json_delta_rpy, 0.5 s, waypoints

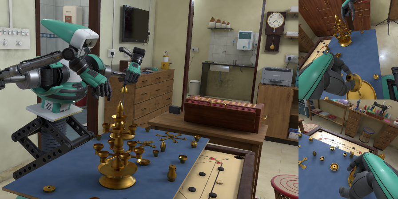R 458 -298 334, 0 37 -93, 100 1 0, 29, tips 15 17 124, 15 77 125, 7 44 74, -10 40 66, -22 39 59. L 373 98 333, -31 -18 -93, -50 87 -1, 5, tips 17 -33 124, 17 -63 126, 6 -45 63, -10 -43 56, -22 -42 50. Base. Camera 1075 -1380 581, -34 92 -20, 93 36 6

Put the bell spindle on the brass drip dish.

{"right": {"position": {"x": -0.4, "y": 0.2, "z": -0.6}, "rotation": {"roll": -0.2, "pitch": 0.1, "yaw": 0.5}, "thumb": {"thumb_x": 0.1, "thumb_y": 0.0, "thumb_z": 0.0}, "index": {"index_x": 0.0, "index_y": 0.8, "index_z": 0.0}, "middle": {"middle_x": 0.0, "middle_y": 0.0, "middle_z": 0.1}, "ring": {"ring_x": 0.0, "ring_y": -0.1, "ring_z": 0.4}, "little": {"little_x": 1.1, "little_y": 0.3, "little_z": 0.2}}, "left": {"position": {"x": 0.0, "y": 0.0, "z": -90.0}, "rotation": {"roll": -0.1, "pitch": -0.1, "yaw": 0.1}, "grip": 0.00, "thumb": {"thumb_x": 2.7, "thumb_y": -20.9, "thumb_z": -8.0}, "index": {"index_x": 2.4, "index_y": 21.4, "index_z": -8.9}, "middle": {"middle_x": 0.0, "middle_y": -0.1, "middle_z": 0.0}, "ring": {"ring_x": -0.1, "ring_y": -0.2, "ring_z": -0.1}, "little": {"little_x": 0.4, "little_y": 0.0, "little_z": -0.1}}, "base": {"forward": 0.1, "left": 0.1, "turn_left": 0.0}}
